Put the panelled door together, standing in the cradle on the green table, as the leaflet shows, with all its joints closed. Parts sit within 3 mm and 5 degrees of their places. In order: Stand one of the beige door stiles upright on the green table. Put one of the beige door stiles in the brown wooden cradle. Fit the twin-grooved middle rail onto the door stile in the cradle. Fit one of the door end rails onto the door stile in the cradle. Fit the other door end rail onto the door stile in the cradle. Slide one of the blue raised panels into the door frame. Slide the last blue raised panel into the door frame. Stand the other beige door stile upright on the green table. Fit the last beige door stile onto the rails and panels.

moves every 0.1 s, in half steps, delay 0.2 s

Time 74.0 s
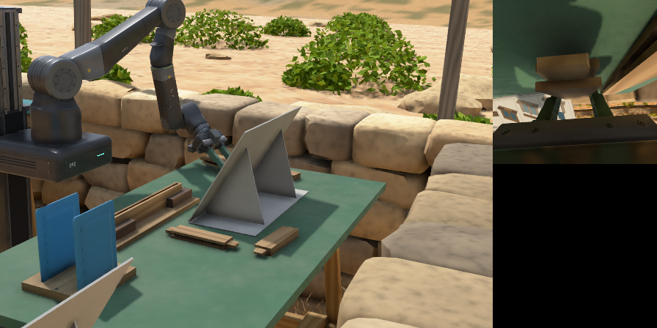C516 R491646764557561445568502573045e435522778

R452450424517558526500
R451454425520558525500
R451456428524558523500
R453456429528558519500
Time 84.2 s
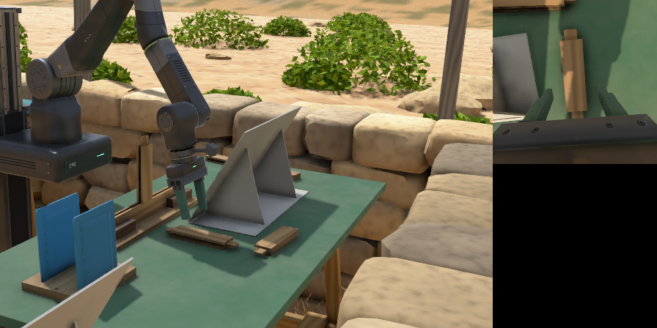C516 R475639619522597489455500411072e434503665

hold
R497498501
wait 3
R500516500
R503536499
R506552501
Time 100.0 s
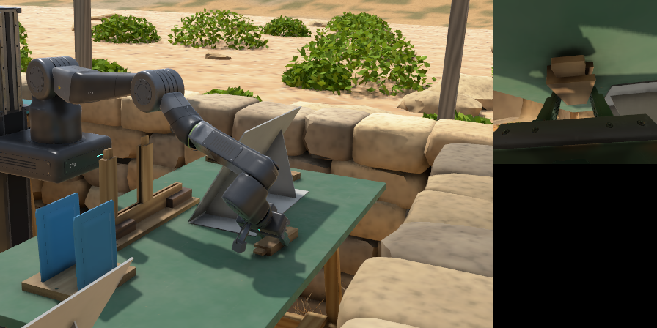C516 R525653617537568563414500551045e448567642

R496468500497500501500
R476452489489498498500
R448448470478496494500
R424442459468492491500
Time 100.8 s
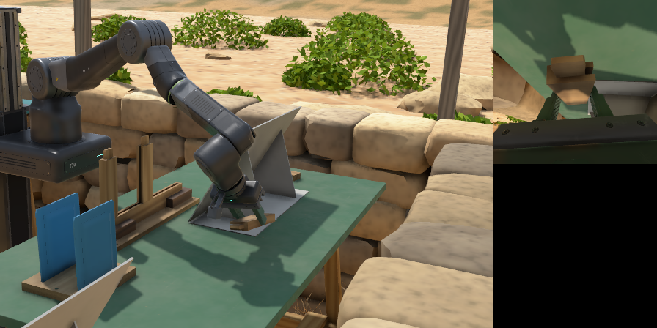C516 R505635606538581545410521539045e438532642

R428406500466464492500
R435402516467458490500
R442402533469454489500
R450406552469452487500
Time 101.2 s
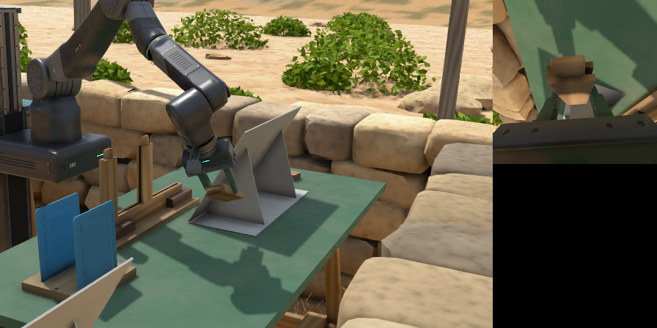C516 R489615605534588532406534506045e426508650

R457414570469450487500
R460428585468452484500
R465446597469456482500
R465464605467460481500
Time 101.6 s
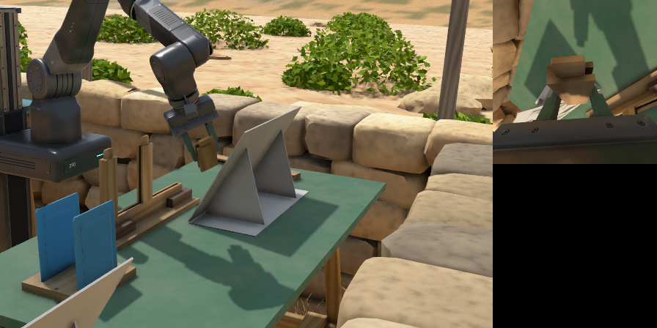C516 R479597620535591522416541464045e414487667

R468480608465464480500
R467496610464468482500
R466512607466474483500
R467524606465478485500
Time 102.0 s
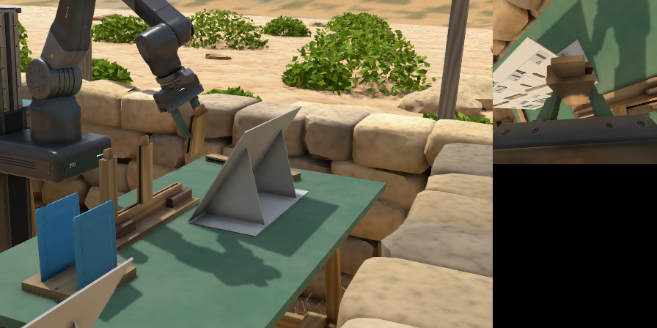C516 R472592643544590508437537432045e401474687

R466532603465482485500
R469536595467486486500
R469538582468490488500
R473534563473492491500
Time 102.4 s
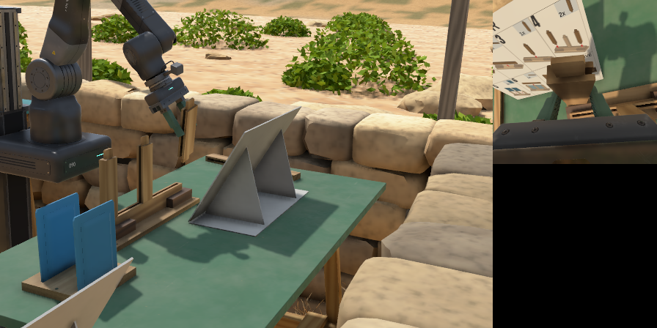C516 R464599665554584492451523416045e395470700

R481526545481494494500
R488520532487496495500
R489518531489498496500
R488520532487498495500
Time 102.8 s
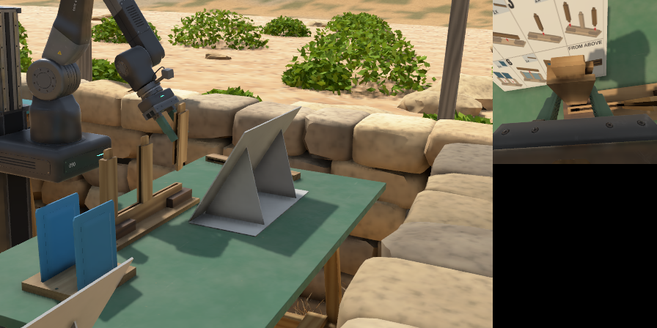C516 R460606676559579481456511411045e401471706

R484526537484496495500
R485528535486496496500
R489532524489498498500
R495526513
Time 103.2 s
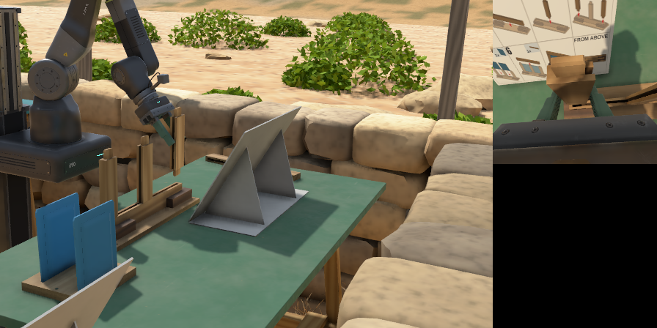C516 R457611684562574474458502409045e412475712

R498512503498500499500
hold
hold
hold
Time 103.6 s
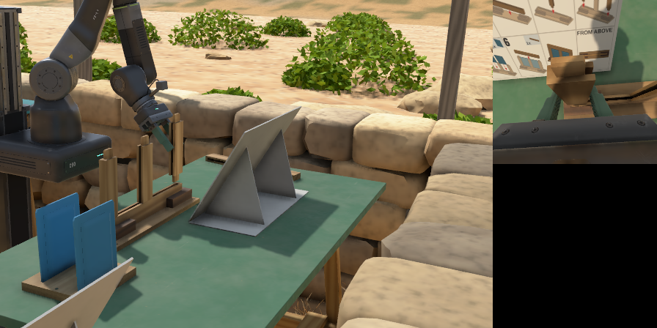C516 R456615685562573472459500409045e419479715

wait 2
R499500497
hold
R498500499
hold
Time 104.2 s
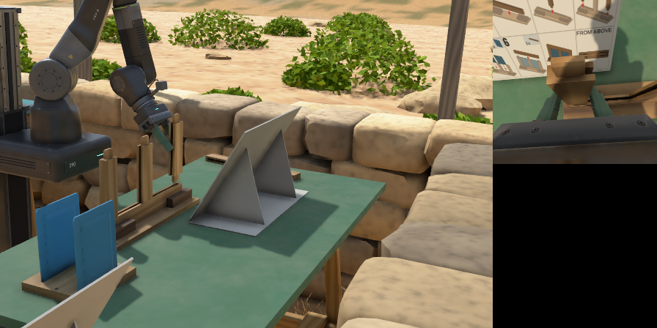C516 R456615685562573472459500409045e419479714

hold
R498502496
R498504496
R499506497
R498510499
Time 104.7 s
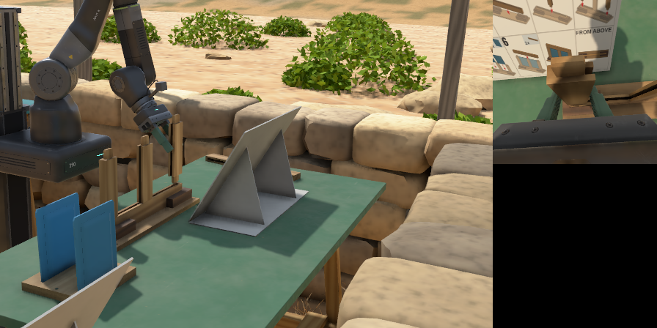C516 R456616685562573472459500409045e421480714

R498514499
R497514501
R497510501
hold
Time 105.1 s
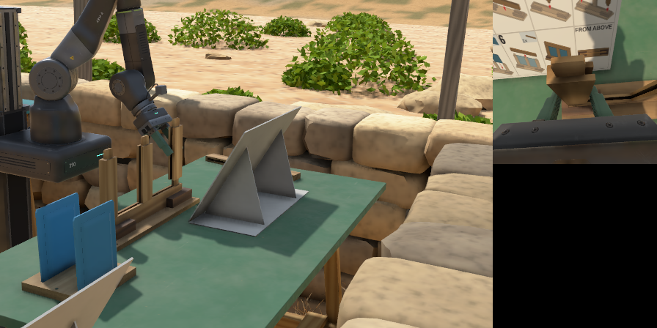C516 R456619684562573472459500409045e426483715

hold
hold
R498506499
R498514499
R500518500
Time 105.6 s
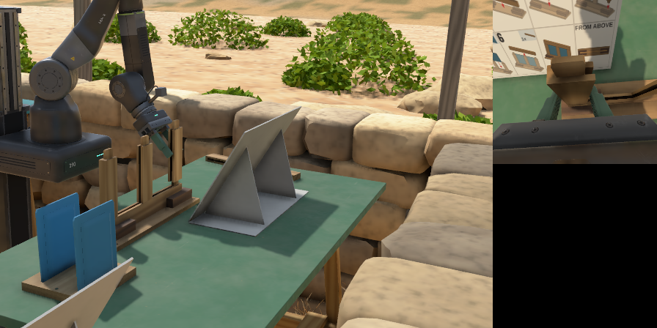C516 R456620684562573472459500409045e428485715

R500516500
R497508501
hold
R498504499
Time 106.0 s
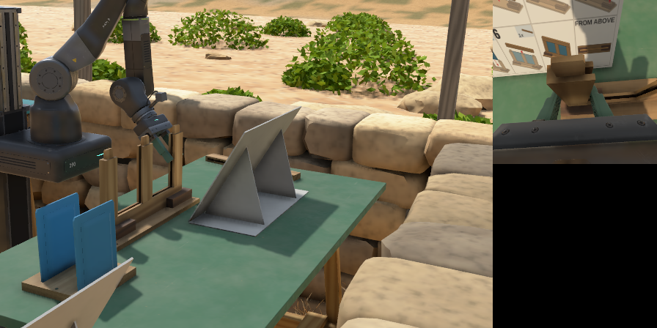C516 R456623685562573471459500409045e433489716

hold
hold
R498504499502500501527
hold
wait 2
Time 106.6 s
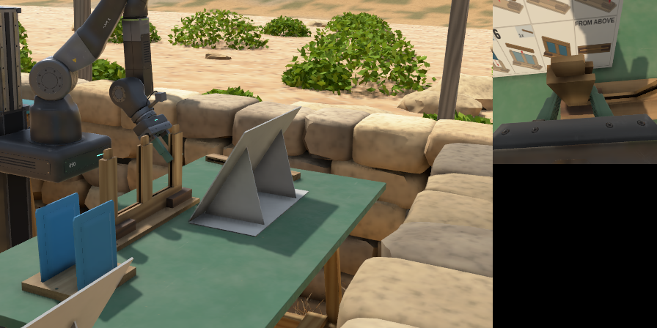C516 R456623684562573472459500409046e434489716

R496496500
R485480505
R474462508
R461442508496504500500
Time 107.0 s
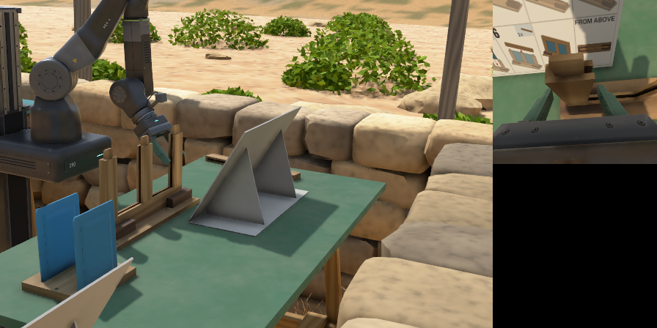C516 R456623685562573472459500409072e431487716

R453430501492512502500
R453436485488520505500
R458444464484530504500
R458442444478542506500
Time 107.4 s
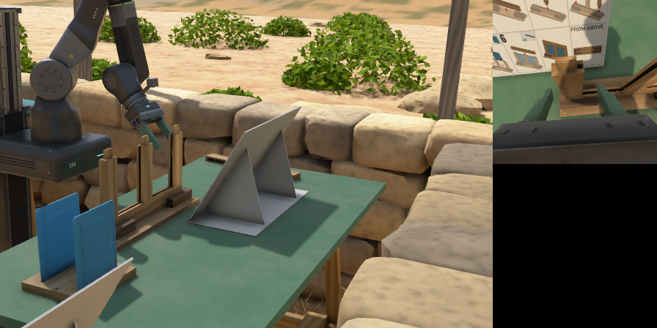C516 R447609685560572465453496412072e405472715

R453438429473550510500
R447438419471556511500
R444438413472560509500
R444444405473564507500
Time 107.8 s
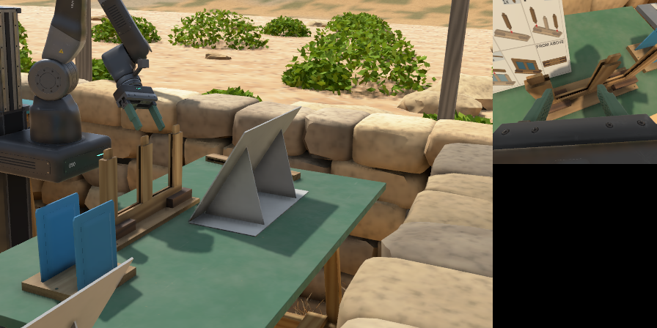C516 R437596672540566436428479434072e386467711

R446452397476566505500
R452464387481564501500
R456478380487562495500
R467496377495556488500
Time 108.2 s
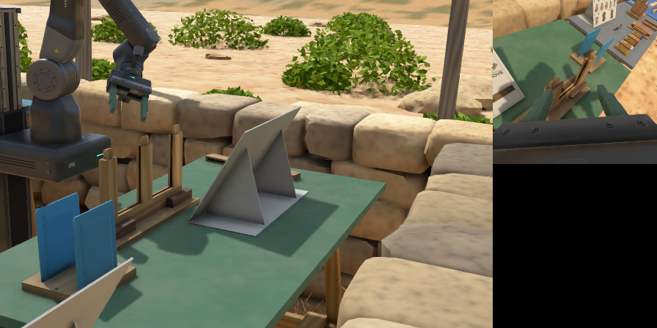C516 R426585651501553416408468478072e388468705

R474512377502548485500
R480526378506540481500
R485536381511530476500
R487542382514522476500
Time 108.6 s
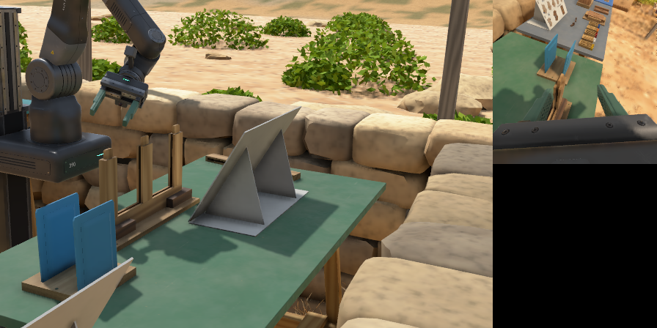C516 R419586625473554420404476516072e395471691

R488546385514518476500
R488548385517514475500
R483546384517512475500
R477542383516510477500
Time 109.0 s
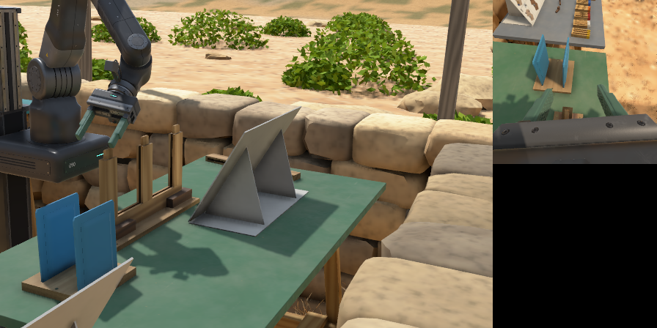C516 R417595599472568432405491530072e396477672

R473540386516508479500
R470532393517508482500
R466524402513506485500
R470516427509504492500
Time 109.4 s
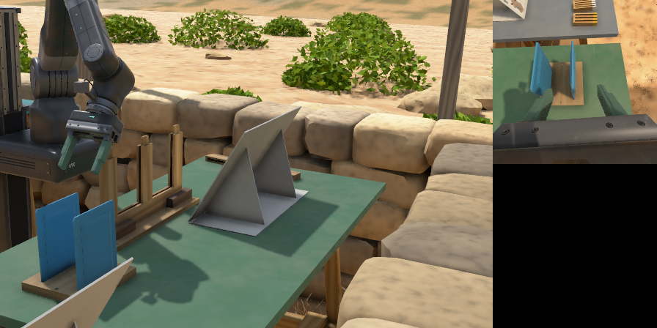C516 R413604574479580444407502537072e390485654

R479508453505504496500
R488502477502502497500
hold
hold
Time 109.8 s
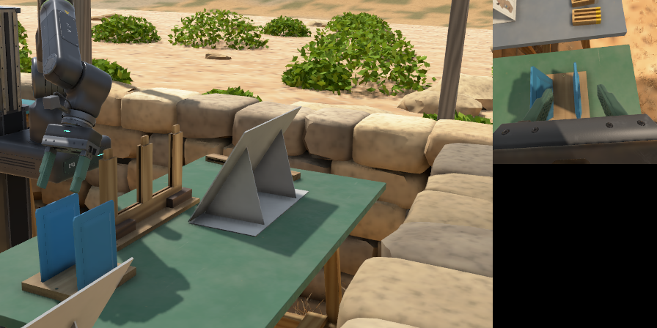C516 R408607560482585450409505541072e386490646

hold
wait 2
R500498504
R500498507
hold
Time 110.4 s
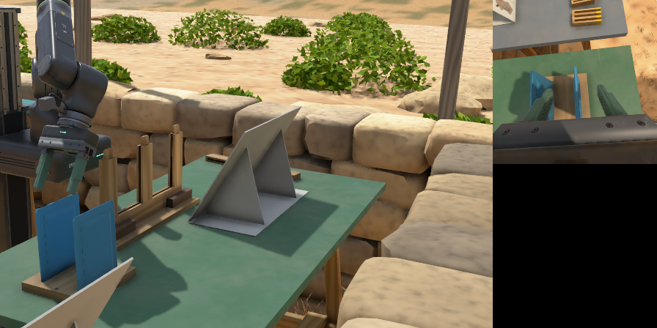C516 R407607559483585450409505541072e386490646

hold
hold
R499516502
R498534499
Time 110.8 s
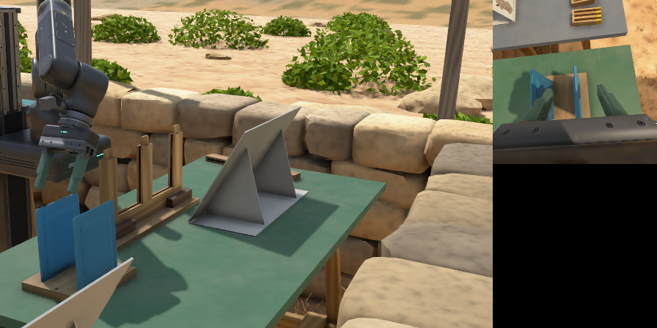C516 R407607560483585450409505541072e386490646

R498546499
R500548500
R501544503
R498534503
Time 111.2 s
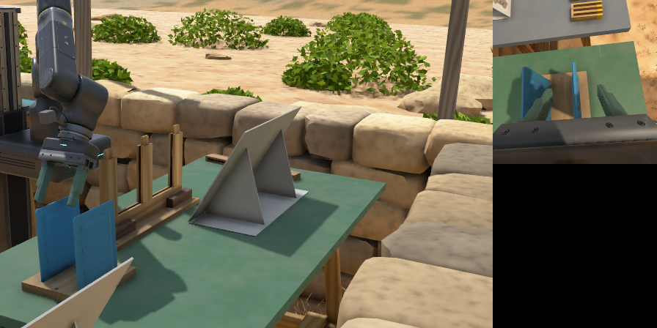C516 R407617559483585450409505541072e388495641

R499516502
hold
hold
hold
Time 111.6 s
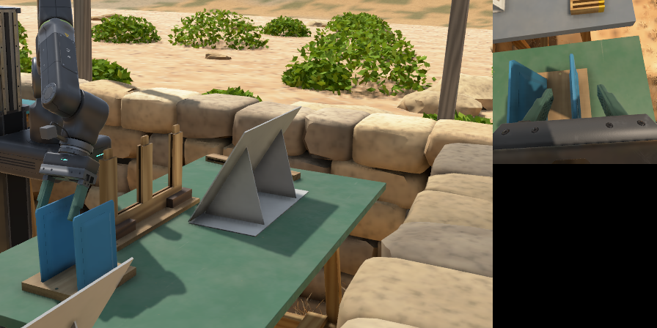C516 R407622559482585450409505541072e389497638

hold
R498498503500500500460
R498498503500500500460
R499498502500500500460
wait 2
R499498502499500502460
R501498503499500502468
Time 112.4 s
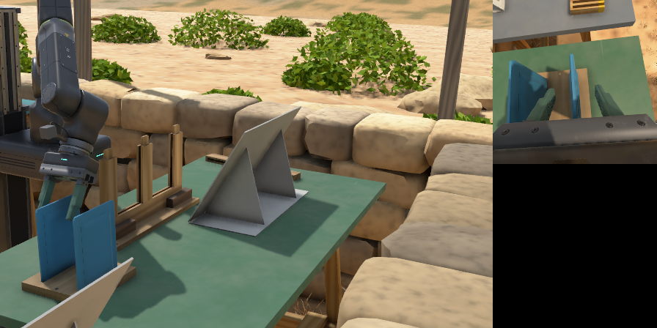C516 R407622559482585450409505541043e389497638

R501498503
hold
hold
R498494503
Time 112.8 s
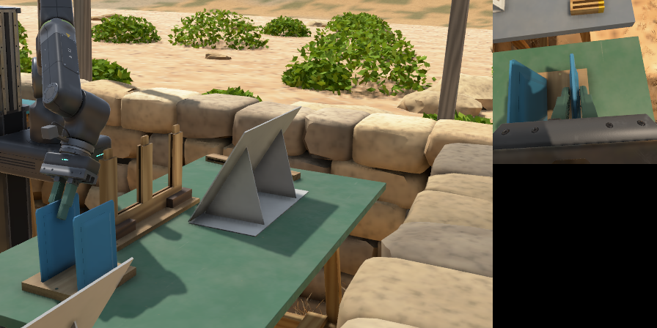C516 R407622559482585450409504541014e389497638

R498478503
R497456505
R499432509
R505414519
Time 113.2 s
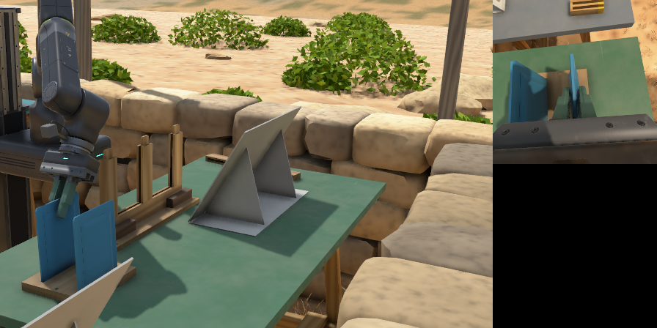C516 R407619559482585450409504541013e388495641

R520414546501502503500
R536422569
R545424579501500503500
R544424580501500503500
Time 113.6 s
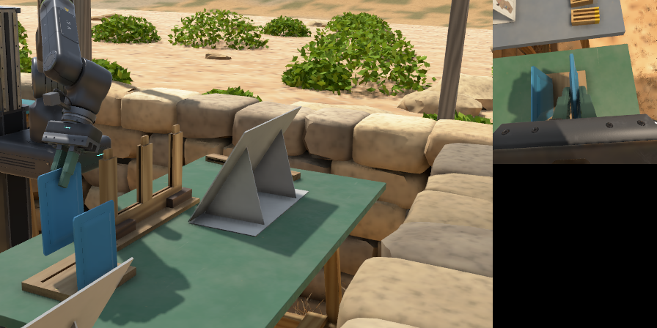C516 R410601566481585450409503541013e388484655

R545424579
R545422579499500502500
R544422580
R544422580
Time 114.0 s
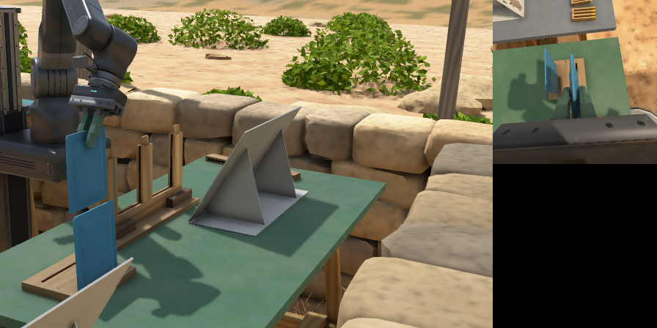C516 R420585583479584450409502541013e387475672

R542426584
R538430586
R531438594
R523450601503500499500
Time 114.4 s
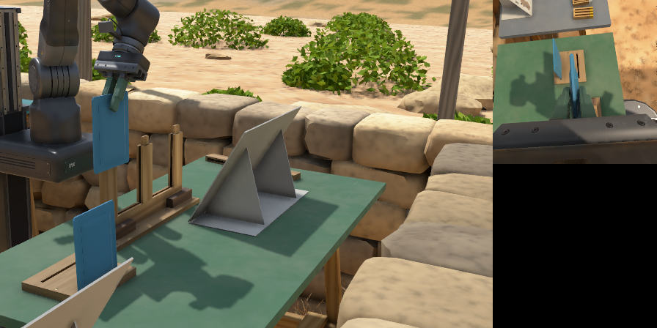C516 R430568601479584450409502541013e384469688

R507472601
R491494592503500502500
R487514562
R489524531
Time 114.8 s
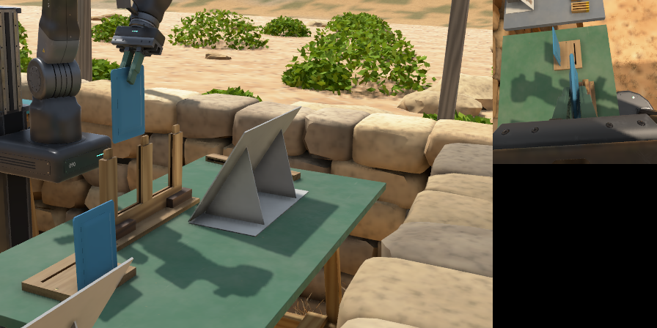C516 R433560622479585451409501541013e377466701

R494518510
hold
hold
hold
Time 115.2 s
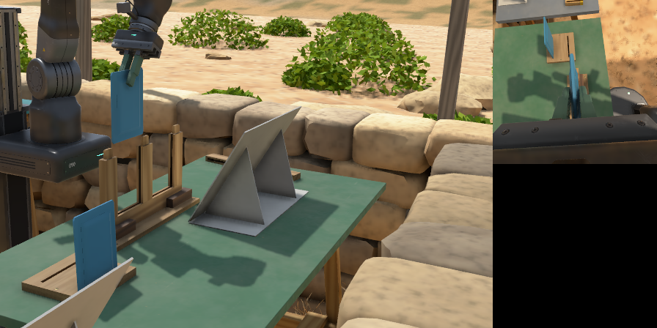C516 R431563629478585452409500541013e376466702

hold
hold
R500500500
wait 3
R497514501
R497528501
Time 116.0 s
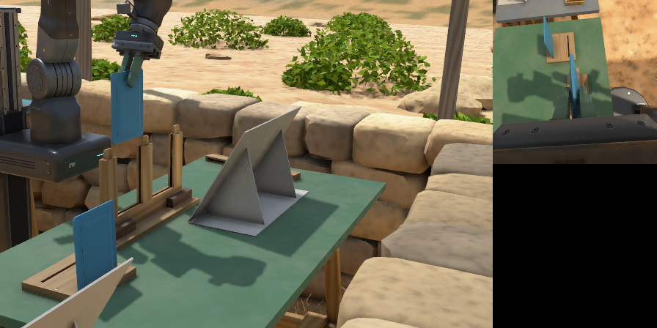C516 R431564629479585452409500541013e377466702

R497534501
R497532501
R499524502
R499516502
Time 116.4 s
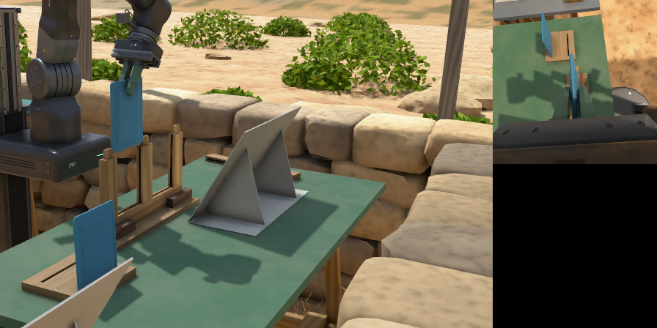C516 R431571628478585452409500541013e379467699

R498508503
hold
hold
hold
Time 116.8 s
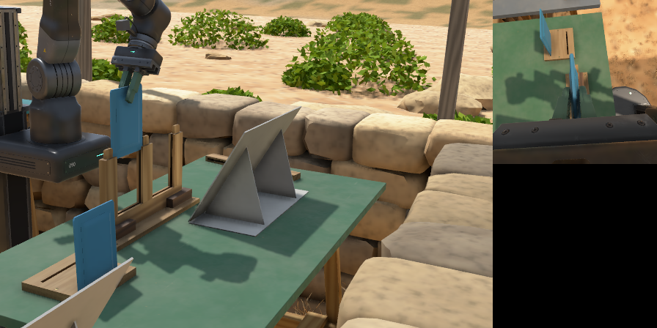C516 R430573629478585452409500541013e380467698

R500518500
R500540500
R500558500
R499570502
R499576502
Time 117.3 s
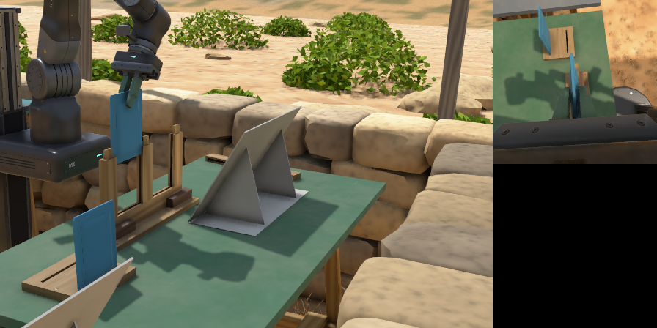C516 R431579628478585452409500541013e385468694

R499576502
R501576503
R498572503
R498560503
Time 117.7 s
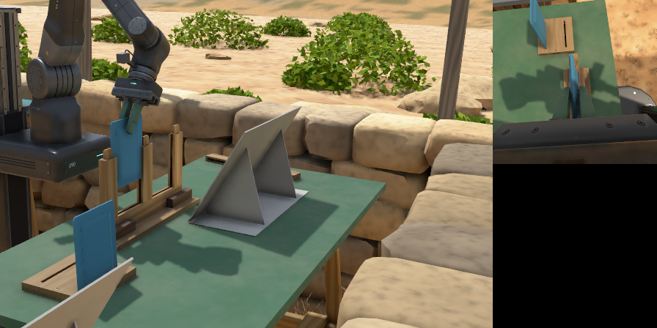C516 R431596628478585452409500541013e395473685

R499546502
R499532502
R499522502
R498510503
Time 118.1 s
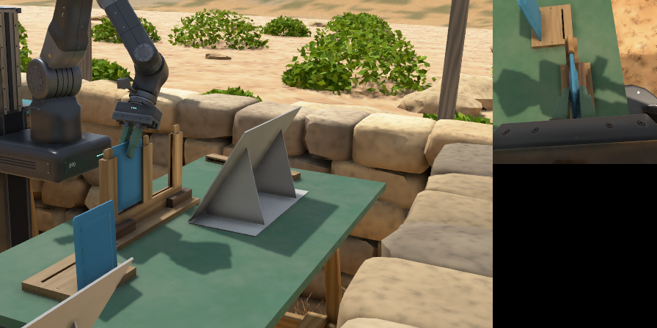C516 R431609628478585452409500541013e403477678

hold
hold
R499504502
R499504502502500501531
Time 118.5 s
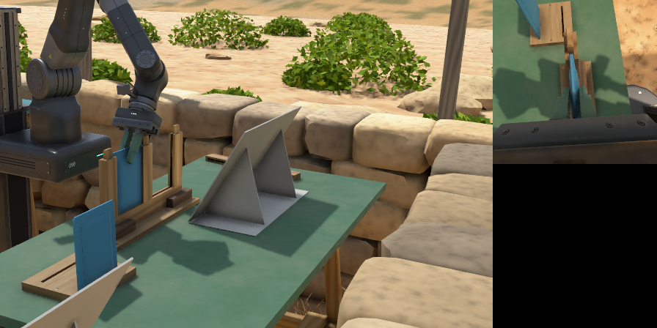C516 R431610628479585451409501541013e404478678

hold
hold
hold
R497500501
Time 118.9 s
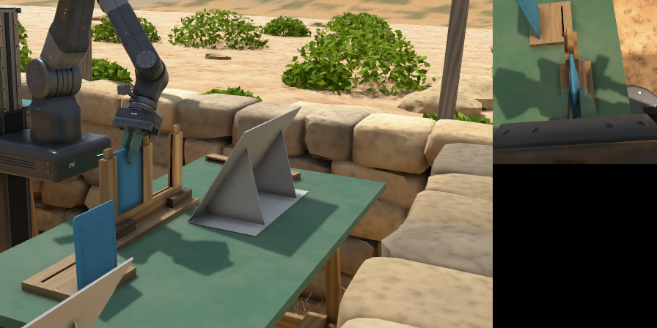C516 R431611628478585452409500541034e404478677

hold
R499494502
R500478504
R500456504
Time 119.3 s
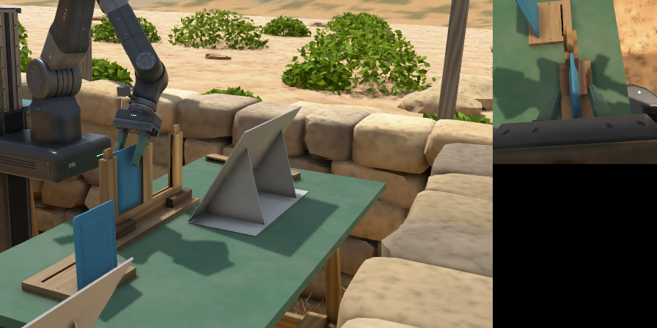C516 R431611628478585452409500541044e404478677

R500432496
R501418482
R500422447497500501500
R500436412496498500500
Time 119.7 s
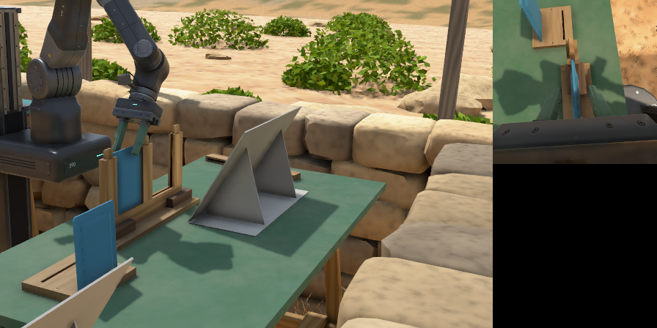C516 R431600628478585452409500541044e395473684

R501458390
R502476384498500496500
R503496382
R505512383498500496500
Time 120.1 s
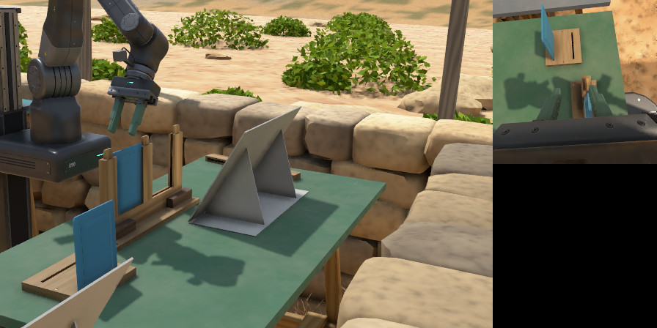C516 R431588608479584451409501540044e392474679

R502528384499500495500
R498538388
R494546390499500497500
R491550396
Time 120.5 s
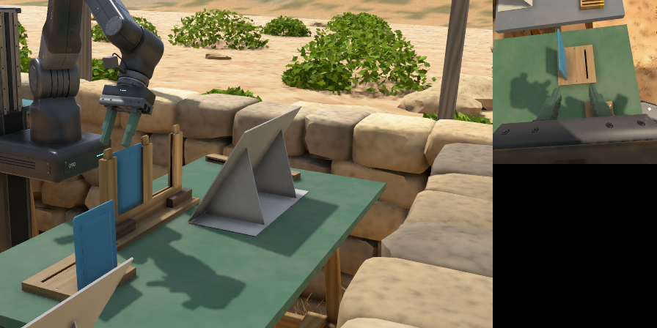C516 R432592581482585451409504541044e395482661

R484552403
R484548415
R486536436
R490524462
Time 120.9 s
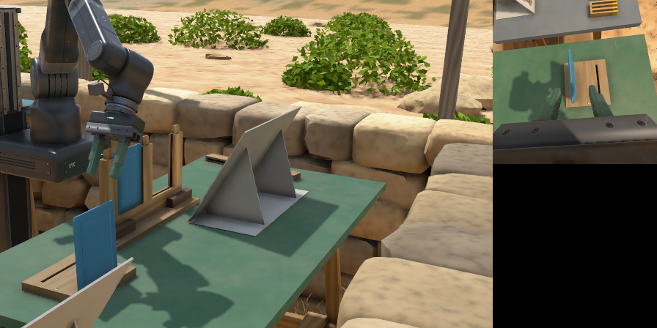C516 R429603558482585451409505541044e397495644

R496510484
hold
hold
R498500503
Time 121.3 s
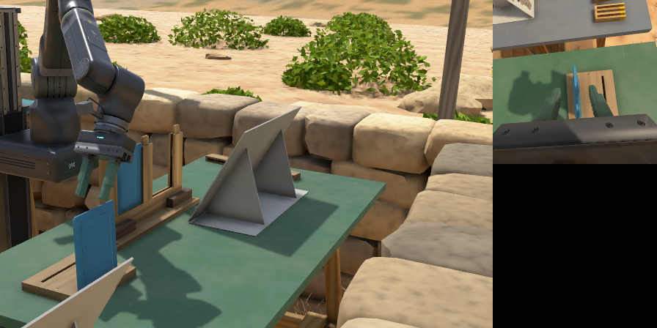C516 R428607550482585451409505541044e397498640

hold
hold
R500498504
hold
hold
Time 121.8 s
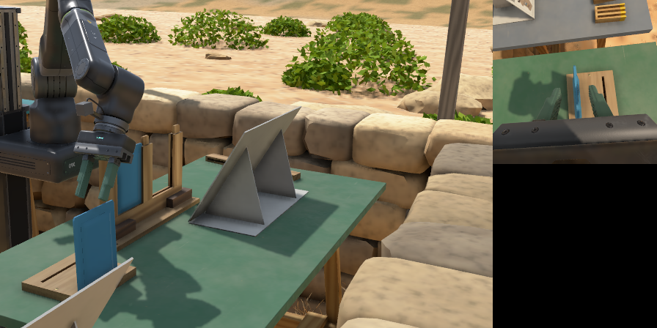C516 R428607550482585450409505541044e397498640

R498498503
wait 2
R499514502
R500532500
R500544500
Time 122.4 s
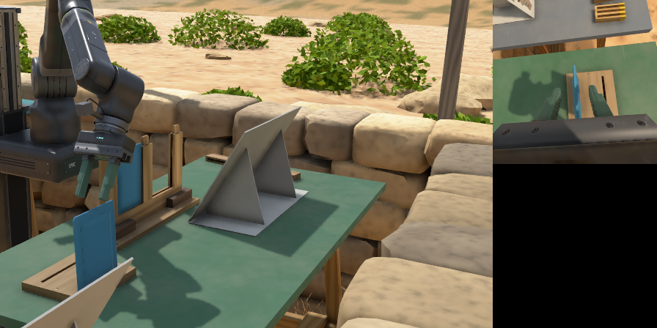C516 R428609551483585450409505541044e397499640

R500546500
R499542502
R498532503
R498516503
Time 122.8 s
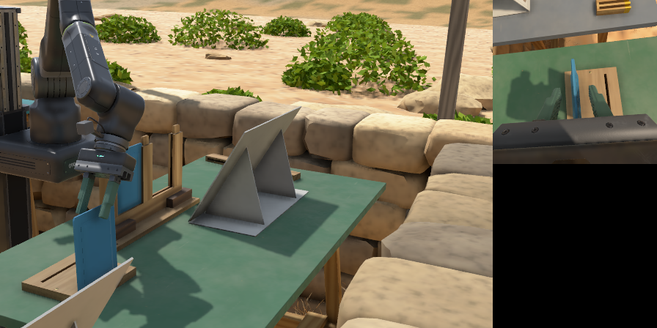C516 R428619550482585450409505541044e399504635

hold
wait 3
R501498503500500500460
R501498503500500500460
R499498502498500499460
